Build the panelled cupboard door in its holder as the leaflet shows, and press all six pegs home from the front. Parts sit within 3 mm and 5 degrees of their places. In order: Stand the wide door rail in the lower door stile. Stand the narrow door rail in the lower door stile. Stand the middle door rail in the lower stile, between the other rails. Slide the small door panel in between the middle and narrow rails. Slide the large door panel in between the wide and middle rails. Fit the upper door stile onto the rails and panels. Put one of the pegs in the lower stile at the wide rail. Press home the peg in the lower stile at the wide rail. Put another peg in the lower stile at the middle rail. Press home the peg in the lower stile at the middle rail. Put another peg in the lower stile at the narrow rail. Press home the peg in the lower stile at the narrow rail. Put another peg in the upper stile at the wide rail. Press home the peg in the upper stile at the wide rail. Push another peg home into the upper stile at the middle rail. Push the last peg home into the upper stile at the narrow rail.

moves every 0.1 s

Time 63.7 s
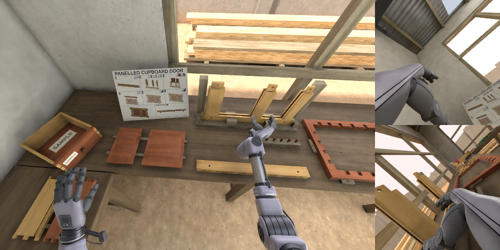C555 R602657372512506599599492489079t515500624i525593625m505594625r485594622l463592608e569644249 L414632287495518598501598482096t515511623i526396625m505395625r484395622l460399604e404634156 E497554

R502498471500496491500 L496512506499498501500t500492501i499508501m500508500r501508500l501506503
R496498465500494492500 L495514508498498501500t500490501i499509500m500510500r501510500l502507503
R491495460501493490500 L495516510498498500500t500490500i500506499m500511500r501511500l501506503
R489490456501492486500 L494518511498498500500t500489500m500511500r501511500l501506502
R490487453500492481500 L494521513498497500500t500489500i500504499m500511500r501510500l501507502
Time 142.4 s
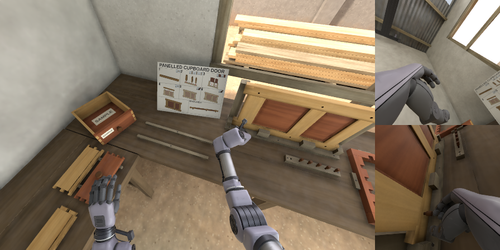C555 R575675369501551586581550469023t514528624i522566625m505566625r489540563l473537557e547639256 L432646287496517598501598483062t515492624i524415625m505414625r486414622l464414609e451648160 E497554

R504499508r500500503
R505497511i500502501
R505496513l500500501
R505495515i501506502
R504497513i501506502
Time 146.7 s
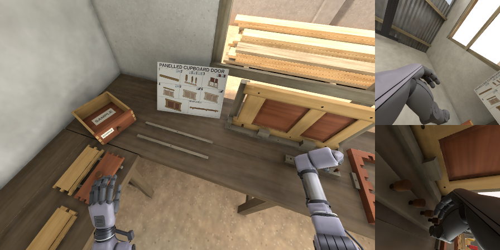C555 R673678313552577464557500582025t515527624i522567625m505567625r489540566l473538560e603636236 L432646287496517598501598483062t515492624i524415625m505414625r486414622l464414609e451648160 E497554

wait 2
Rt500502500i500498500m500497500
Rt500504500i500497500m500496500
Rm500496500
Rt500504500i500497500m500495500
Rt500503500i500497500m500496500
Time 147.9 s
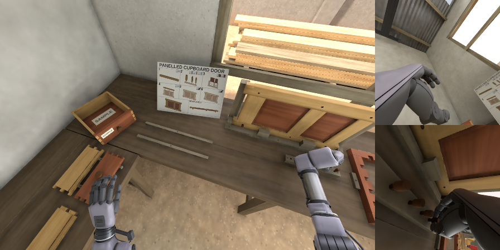C555 R673677313552577464557500582009t515534625i522560625m505555626r489540566l473538560e604636236 L432646287496517598501598483062t515492624i524415625m505414625r486414622l464414609e451648160 E497554

Rt501508497i500499499m500498498r500500499l500500499
Rt501514496i500497499m500497498r500500497l500500497
R500497500i500495498m500495497
R500493500t501510497i499493498r500500497
R501487500i499492497r500500497l500500498
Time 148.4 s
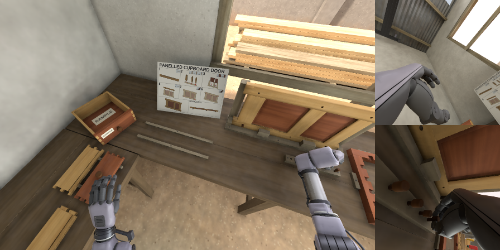C555 R672676313552577464557500582005t515538623i522561625m505555624r489540563l473538557e604636235 L432646287496517598501598483062t515492624i524415625m505414625r486414622l464414609e451648160 E497554

R501480500m500496498l500500498
R500473503505504499500r500500497l500500498
R499468508515511498500m500496499r500501497l500500498
R492473514525517498500
R480484520534522501500r500501498l500501498
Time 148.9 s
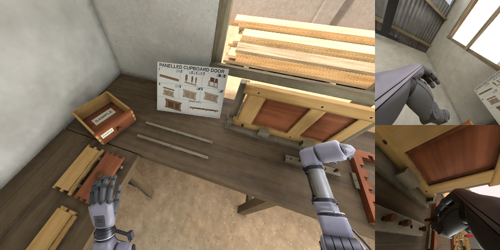C555 R671663317550582473568482571005t515538623i522561625m505554625r488541558l473538554e606635235 L432646287496517598501598483062t515492624i524415625m505414625r486414622l464414609e451648160 E497554

R468499523538524505500
R461507523540525508500
R459512522541525511500r500501499l500501498
R460515521541523511500
R465516522540520511500
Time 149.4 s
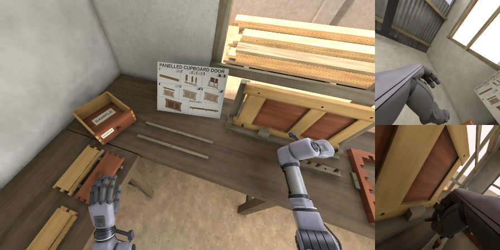C555 R651666331534592520592463511005t515538623i522561625m505553625r488542557l472540551e592642239 L432646287496517598501598483062t515492624i524415625m505414625r486414622l464414609e451648160 E497554

R471515523540518511500
R479512522537515510500
R485511519533512509500
R490511514528509509500
R494512508522507508500
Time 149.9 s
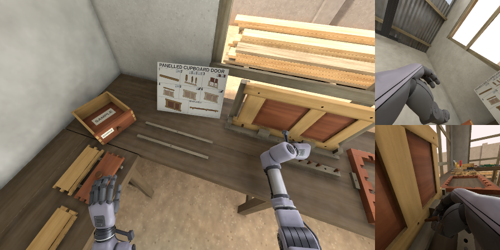C555 R640672343530569565594487469005t515538623i522561625m505553625r488542556l472540551e583645241 L432646287496517598501598483062t515492624i524415625m505414625r486414622l464414609e451648160 E497554

R498511504516506506500
R500510502511504504500
R500507501507503503500
R500503500503501501500
R500500500501500500500
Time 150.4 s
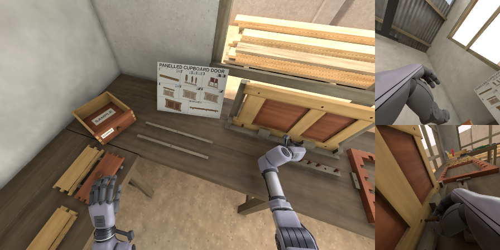C555 R640676345531558575592500461005t515538623i522561625m505553625r488542556l472540551e581645241 L432646287496517598501598483062t515492624i524415625m505414625r486414622l464414609e451648160 E497554

hold
hold
R500500501
R499500503501501500500
R499500504502501500500
R499500504
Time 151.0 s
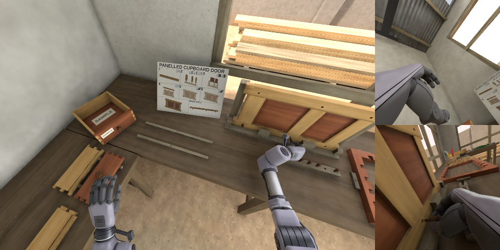C555 R640676346532557576592501461005t515538623i522561625m505553625r488542556l472540551e581645242 L432646287496517598501598483062t515492624i524415625m505414625r486414622l464414609e451648160 E497554

R500500503501501499500
R501500502
R501501502500500500500
R501500502
hold
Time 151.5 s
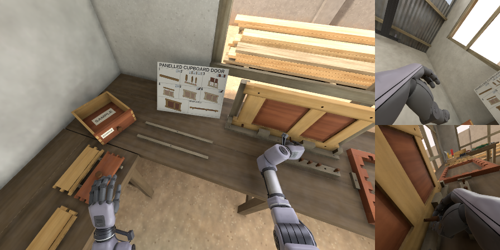C555 R640676347533556576592501460005t515538623i522561625m505553625r488542556l472540551e580644243 L432646287496517598501598483062t515492624i524415625m505414625r486414622l464414609e451648160 E497554

R500500502
R501500502
R501500503
R501500503
R501500504i499491497m500498499r500501499l500501500
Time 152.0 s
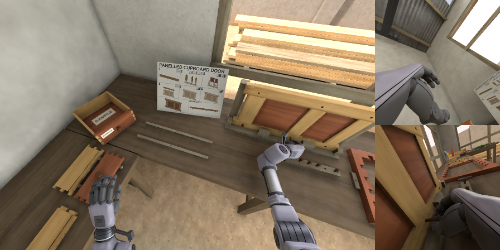C555 R640676348533556576592501460004t515538623i522561625m505553624r488542556l472540551e580643245 L432646287496517598501598483062t515492624i524415625m505414625r486414622l464414609e451648160 E497554

R501501503
hold
R500500501
hold
hold
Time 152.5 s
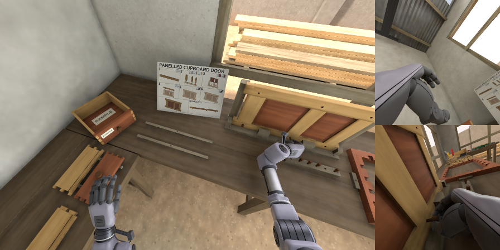C555 R641676349533556576592501460004t515538623i522561625m505552624r488543556l472541551e580643246 L432646287496517598501598483062t515492624i524415625m505414625r486414622l464414609e451648160 E497554

hold
hold
hold
R499500501
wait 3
R500500502t503515495i499487496m500497499r500500501
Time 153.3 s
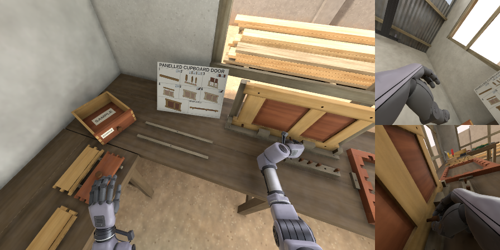C555 R640676349533556576592501460003t515538623i522561625m505552624r488543556l472541551e580643246 L432646287496517598501598483062t515492624i524415625m505414625r486414622l464414609e451648160 E497554

R500501503501501499500t504520492i499484494m500495497
R501501505502502499500t504520492
R501501505t504520492i499482493m500495498
R502500506m500496499r500500499
R502499508
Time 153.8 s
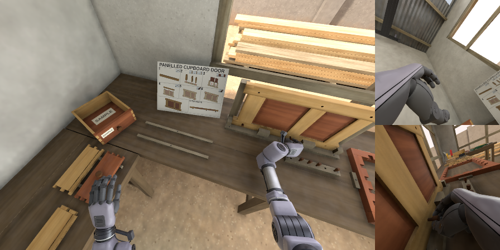C555 R641677351535555576591500458001t514539623i522561625m505551624r488543556l472541551e580642248 L432646287496517598501598483062t515492624i524415625m505414625r486414622l464414609e451648160 E497554

R502498508
hold
hold
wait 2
R501499503t502510497i499491497m500498499
R501499502t500499500i500499500m500499500
